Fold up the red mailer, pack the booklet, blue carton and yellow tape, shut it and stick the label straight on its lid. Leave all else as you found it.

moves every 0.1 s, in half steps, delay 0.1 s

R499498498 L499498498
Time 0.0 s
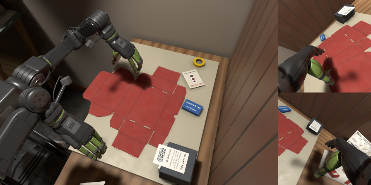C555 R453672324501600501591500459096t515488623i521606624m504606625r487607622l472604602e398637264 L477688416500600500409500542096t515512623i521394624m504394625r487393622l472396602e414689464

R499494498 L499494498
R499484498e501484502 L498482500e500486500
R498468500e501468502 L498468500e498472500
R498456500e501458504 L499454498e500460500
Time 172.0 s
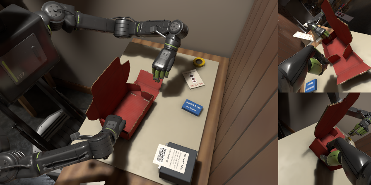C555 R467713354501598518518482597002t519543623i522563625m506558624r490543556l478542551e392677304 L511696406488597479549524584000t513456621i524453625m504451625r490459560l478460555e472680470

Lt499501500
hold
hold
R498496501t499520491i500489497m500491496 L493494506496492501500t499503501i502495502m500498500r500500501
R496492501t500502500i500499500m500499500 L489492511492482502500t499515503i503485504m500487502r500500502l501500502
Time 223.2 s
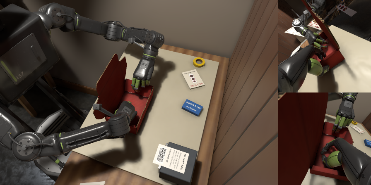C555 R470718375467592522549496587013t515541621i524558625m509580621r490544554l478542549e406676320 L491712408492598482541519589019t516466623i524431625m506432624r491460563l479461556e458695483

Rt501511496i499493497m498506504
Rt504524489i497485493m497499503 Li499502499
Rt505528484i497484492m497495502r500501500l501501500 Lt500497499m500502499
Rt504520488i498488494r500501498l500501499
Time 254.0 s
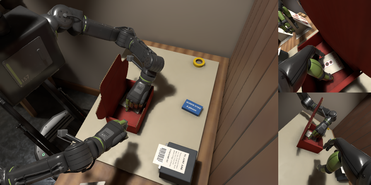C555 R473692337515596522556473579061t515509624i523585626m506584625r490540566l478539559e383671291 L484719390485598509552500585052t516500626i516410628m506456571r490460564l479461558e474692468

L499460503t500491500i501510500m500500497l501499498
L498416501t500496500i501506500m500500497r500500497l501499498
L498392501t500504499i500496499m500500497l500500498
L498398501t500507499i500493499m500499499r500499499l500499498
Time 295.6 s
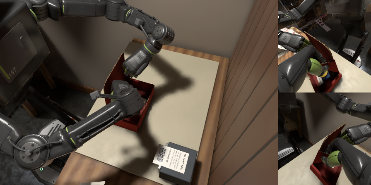C555 R468682371465593508497490599000t514541623i518552624m507545563r490543556l478542551e424650305 L480683404469594517568509573000t514465623i517453624m506455563r490457556l478458550e466649467

R499492478490528500500t502504499i500496499 L513492511506470496500t501495499i501504499
R499488478490530502500t499499500i500501500 L513488513508470496500t500502500i500499500
R497490478492532502500t499497500i500502500 L511490515508470496500t499504500i499498500
R495496480494532500500t499501499i500499499 L507494516506468496500t500498499i500502499
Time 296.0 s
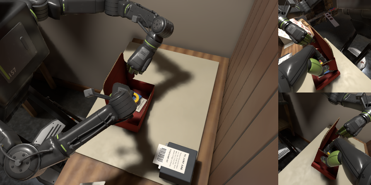C555 R468681367467594509519497598000t514539623i518554624m507545563r490543556l478542551e420649298 L484682406469594515550503586000t514467624i518452625m506455563r490457556l478458550e464648473

R491498482498530500500t500500499i500500499e474496463 L503496516502470498500t500498500i500499500
R489498485500528500500t500495500i500505500m500500501 L501496516500472500500t500500499i499495500
R489498487500524500500t501486501i499514501m500501504r500499502l500498504 L501498514500476500500t500511500i497475501m500501505r500501502l500501501
R491498488500518500500t501489501i498512501m500499506r500498506l500499503 L500498510500482500500t501503500i498482499m500501506r500503503l501503503
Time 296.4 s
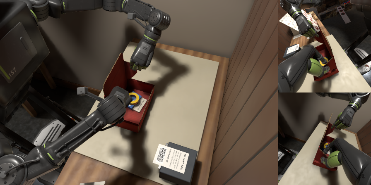C555 R467681363469594514541500591000t514537623i518556624m507545563r490543556l478542551e414649290 L485681410467594510530500595001t514470624i517452624m506455563r490457556l478458550e461647481

R494498492500512500500t501491501i498509501m500500506r500498504l501497504 L498498506500488500500t501509501i499481500m500502505r500502506l500501504
R496498494500508500500m500499505r500497504l501498503 L498496502500492500500t501502501i500493501m500502504r500501503l500501503
R496492496m500499505r500498503l501499503 L498490502t500501500m500501504r500500502l500500505
R496482498t500498500i499502500r500499503 L498482500t500499500i499499501m500499505r500499504
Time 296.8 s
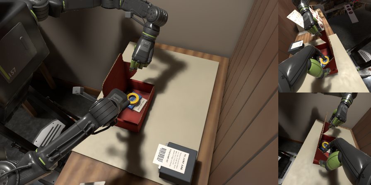C555 R467681362471594517550500587017t515525624i516569625m507544570r490540561l479538556e411649287 L485681411466594507520500598019t515478624i515430625m506457569r490459561l478460554e459647485

R496468496l500500502 L498468502t500500499l501500504
R496460492t500498500i500502500r500500502 L498460506t500501500i500499500
R493456486i500501500 L500456510r500501501e504478502
R491458484r500501501l500501501 L503458512r500501501
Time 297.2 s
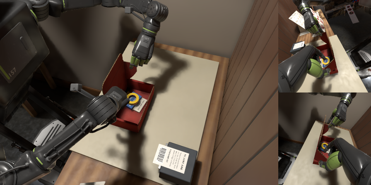C555 R466675361471594517550500586019t515523624i515571625m507543574r490539564l479538558e411646286 L486676412466594506519500598020t515477624i515429626m506457574r490458564l479461559e459645485

R493474488r500501501 L500474510
Lr500501501
hold
hold
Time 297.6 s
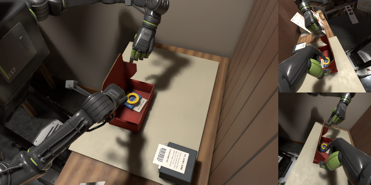C555 R465670359471594517550500586020t515522624i515572625m507543574r490540565l478539559e411644285 L486670414466594506519500598021t515478624i515428626m506457574r490459565l479461559e459642486

hold
Le502516492
L498496498e501534484
L498498498e501540480
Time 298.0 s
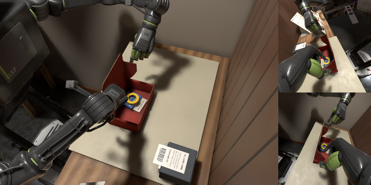C555 R465670359471594517550500586020t515522624i515572625m507543574r490540566l478539559e411644285 L486670414466594506519500598021t515478624i515428626m506457574r490460566l479461559e459643485

Le501540478
Le501542474
L496498498e501544470
Le500542468
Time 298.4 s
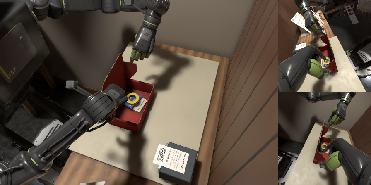C555 R465670359470594517550500586020t515522624i515572625m507543574r490540566l478539559e411644285 L487670414466594506519501598021t515478624i515428626m506457574r490460566l479461559e459652481

Le502540464
Le501530470
hold
hold
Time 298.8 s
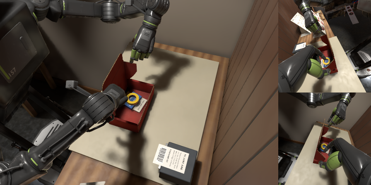C555 R465670359471594517550500586020t515522624i515572625m507543574r490540566l478539559e411644285 L486670414466594506519500598021t515478624i515428626m506457574r490460566l479461559e459660475

hold
hold
R487508487510524503500t500494500i500506500 L499508516495476510500t500506500i499495500e480498539
R479520473520548509500 L500520532491452520500e458502572
R470526467527558511500 L498524540489442525500i500496500e442512577
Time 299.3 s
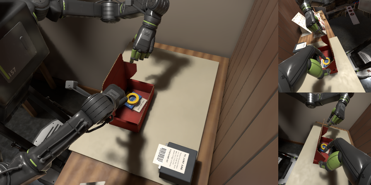C555 R465670358471593522556498583022t515521624i515573625m507543574r490540566l478539559e408645283 L487671415463593503513502599022t515479624i515427626m506457574r490460566l479461559e457660478

R468524470527558511500 L496524538487442525500i500498500
R470526469527558511500 L498526538487440525500e431520563
R472526469527558511500 L498526538487442525500e429516558
R472526469527558513500 L498526538487442525500
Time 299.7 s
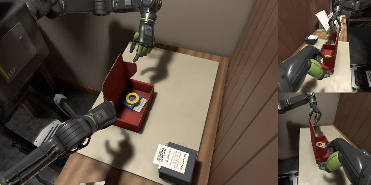C555 R460676353479584550586491551029t515516624i515578625m507543574r490540566l478539559e388652272 L486676423451584476469509595029t515484624i515423626m506457574r490460566l479461559e444663494

R473526471525558513500 L498524538487442525500
R471528473525558511500 L496528538489442525500
R471526479525556511500 L492526534489446525500
R480522501523550511500 L485524511489452523500
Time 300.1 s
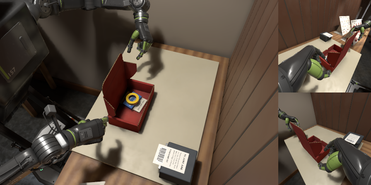C555 R455681347499571570599493508029t515516624i515578625m507543574r490540566l478539559e369653266 L486682430453571447430507571029t515484624i515423626m506457574r490460566l479461559e427663506

R493516522518540507500 L479520485491460516500
R501510520510524503500 L485512483497476510500
R502502506504508502500
hold
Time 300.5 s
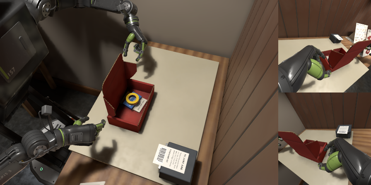C555 R453685350517562577598500479029t515516624i515578625m507543574r490540566l478539559e362660268 L483685429463562431412501548029t515484624i515423626m506457574r490460566l479461559e415664510

hold
R504498510 L493498488500500500500
R511498521500498500500 L489498477500498500500
R513498527 L487498471
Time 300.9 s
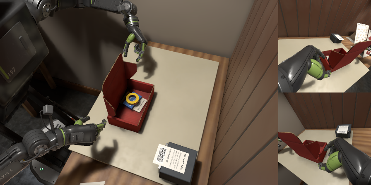C555 R454685350517562577598500478029t515516624i515578625m507543574r490540566l478539559e363661269 L483685428463562431412500547029t515484624i515423626m506457574r490460566l479461559e415664511

R513498527500498500500 L489498473500498500500t500501500i500499500
R515498525 L489496473
R513498525500498498500t500498500i500502500 L489496473500498498500t500502500i500498500
R513500527 L489498473i500498500
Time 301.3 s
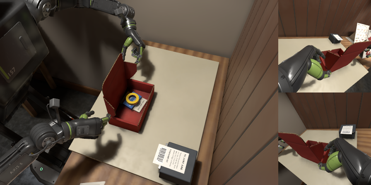C555 R458685356516561577598500480029t515516624i515578625m507543574r490540566l478539559e370665272 L481685422463561430411500546030t515485624i515422626m506457574r490460566l479461559e415663510

R511500527e531512514 L489498473i500499500
R511498527e531510514 L491498472
R509498528t500501500i500499500e529514521 L491498470t500499500
R507498530500498500500t501507500i501495500e525518521 L489498471t501494500i501506500
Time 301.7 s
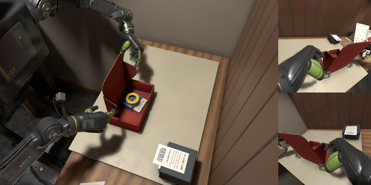C555 R460685362516561577598500480032t515514624i515579625m507543574r490540566l478539559e376669275 L480685417464562430411500546032t515486624i515420626m506457574r490460566l479461559e417664510

R507498530t501512499i501489499m500500497r500500497l501500497 L487498471t501489499i501511499m500500497r500500497l500500497
R507498530t501516498i501484498 L487498473t501483497i502516497
R504500532i501488498m500500497r500500497 L485498473m500500497r500500497l501500497
R500502532t500512498i501488498m500500497r500500497l501500498 L481500475t501487498i501512498m500500497r500500497l501499498
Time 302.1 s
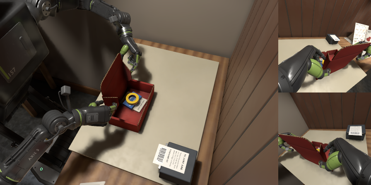C555 R463685369515562577598500481016t516526623i516569624m507543571r491540563l479539557e381672279 L478686411464562430411500546017t515476623i516431625m506456572r490460564l479461557e419664509

R497502528t501511498i502490498m500500497l500500498 L481502479t501495500i501505500m500500497r500500497l501499498
R497500518t501511497i501491498m500500497r499500497l500500498 L487500487i500502500m500500497r500500497l500500498
Rt501511497i501492498m500500497r499500497l500500498 Lt500498500i500501500m500500497r500500497l500500498
Rm500500497l500501498 Lt500502501i500498501m500500497l500500498
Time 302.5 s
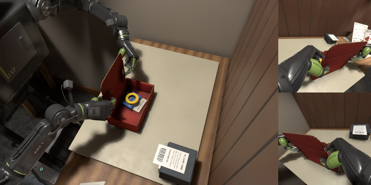C555 R463686374515562577598500481002t516534622i517559623m507543568r491540561l479539555e384676283 L475686407464562430411500546005t516468622i517438624m506457568r490460561l479460555e420665508

Ri501494499m500500497r500501498l500501498 Lt500498500i500502500m500500497r500499498l500499498
Rt502509498i501494499m500501498r500501498l500501498 Li500503500m500499498
Ri501493498m500501498 Lt500497499l500499499
Rt502510497i501491497r500501499l500501499 Lt500497499i500504499m500499499r499499499
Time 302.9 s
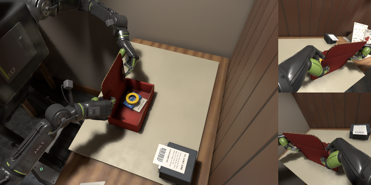C555 R463686374515561577598500481000t515538622i517556623m507544564r490541557l478540552e384676283 L475686406464562430411500546006t516468623i516437624m507456564r490459558l479459552e420665508

Rt502510497m500501499r500502499l500501499
Lt500497500r500498499
Rt502511497i501491497
Lr500499500
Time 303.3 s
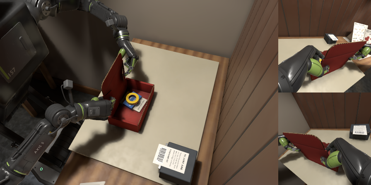C555 R463686374515561577598500481000t516538622i516556623m507545563r490542556l478542551e384676283 L475686406464562430411500546005t516467623i516438624m507455563r490458557l478459552e420665508

Ri501490497 Lt500497499i500504499
hold
hold
hold
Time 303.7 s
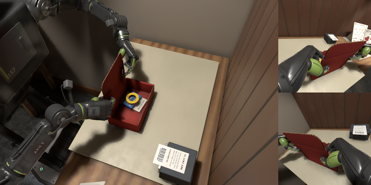C555 R463685374515561577598500481000t516538623i516556624m507545563r490542556l478542551e384676283 L474686406464562430411500546004t515466623i516439624m507455563r490458557l478459552e420665508

Rt503512496i502489496
R498498494t501506498i501494498 L502498506t500499500i500502500
R499496478t499500500i500501500 L513496515t500501500i500499500
R500496466t500498500i500502500 L519494525t500502500i500498500
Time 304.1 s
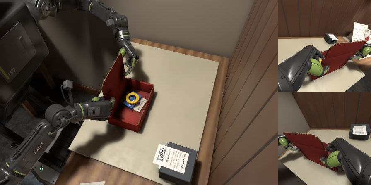C555 R463685374515561578598500481000t516538623i516557624m507545563r490542556l478542551e384675283 L475686407464562430411500546005t516467623i516439624m507455563r490458557l478459552e420665508

R498496458t500496500i500504500 L519492529t500503500i500496500
R492496460t500488500i500510500m500500502r500499502l500499501 L515496529t500509500i500491500m500500502r500501502l500501502
R488496463t499484500i499515500m500497504r500497503l501497503 L513498529t499510501i499490501m500501505r500503503l500501504
R486496463t499484500i499516500m500499506r500498506l501498505 L510498532i499493501m500500506r500502506l500501503
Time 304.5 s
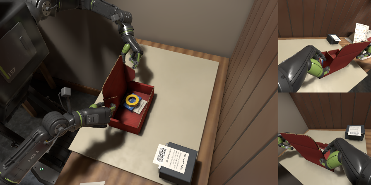C555 R463685365515562577598500481011t516529623i516566624m507545564r490542557l478541551e380671278 L480686414464562430411500546015t516474623i515432624m507455565r490458558l478459553e419664509

R486498465t499493501i499507501m499500506r500499504 L510498534i500497501m500500506l501502503
R486498465t500499501i500499501m499500506r500500503l500500502e473474475 L510498536m500500506r500500503l501502503
R486498465t500502501m500500505r500500502l500500502e473472477 L508498534r500500502
R484498465t500504500i500499500m500500504r500500504l500500504e471474479 L508496534i500501500r500500502l500500502
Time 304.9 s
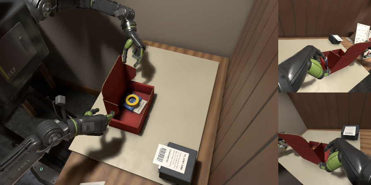C555 R460685358515562577598500481025t515519624i515575625m506543571r490540562l478539556e374667273 L482686421464562430411501546023t515479624i515427625m507456573r490460563l479461557e417664510

R484498465t501509499i501495499m500500501r500500503l501500502e471476481 L508496534r500500502
R484500465t500503500i500497500m500500501r500500502l501500502e471476481 L508498536t500497500i500503500l500499502
R484498465t500506499i500492499m500500499r500501499l500500499e471474483 L508498534t501492499i501507499m500500499r500499499l500499500
R487498473t499497500i499501500m500500501r500500501l500500501e477480487 L505498526t500498500i500503500m499500500r500500501l500500501
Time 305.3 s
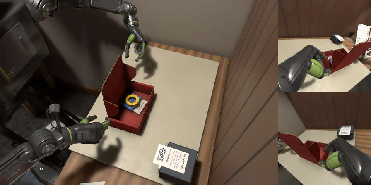C555 R458685350515562577598500481017t515525624i516571625m506543574r490540565l479539559e368661269 L485685429465562430411501545020t515478624i515428625m507456574r490460565l479461559e415664511

Re490490495 L501498512t500502500i500499500r500500501
Lm500500501
hold
R498500498 Li499499500
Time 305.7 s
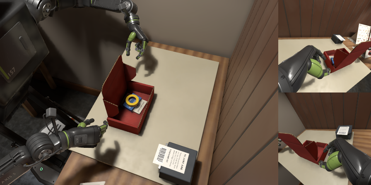C555 R456685348515562577598500481020t515523624i515572625m506543575r490540566l479539560e365659267 L485686432464562430411501546020t515478624i516429625m506456574r490460566l478461560e414664511

hold
R496490498500502502500 L496498500502502498500t500494500i500505500
R496448502497506512500 L478508505509510478500t500499500i500502500
R494404506493508524500 L460518510516520455500t501493499i501507499m500500499r500500499l501500499
R495382512492510530500 L451524512519524445500t500496500i500505500m500501500r500499500l501500500
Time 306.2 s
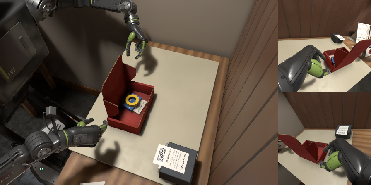C555 R456681348514563577598504479020t515523624i515572625m506543575r490540566l479539560e366657267 L484687432466566433413505548016t515475624i515432625m506456574r490460566l478461560e412664511

R499384524493510530500e592444505 L449526513521526443500t500497500r500500501
R513406551497506524500 L450526510521524445500t500498501i500503501m500500501r500500501
R526430579501502516500i500501500 L454528506519522445500t500497500i500503500
R535456596502500510500t501504500i501496500m500500499r500500499l500500499 L462530492509516441500i500503500
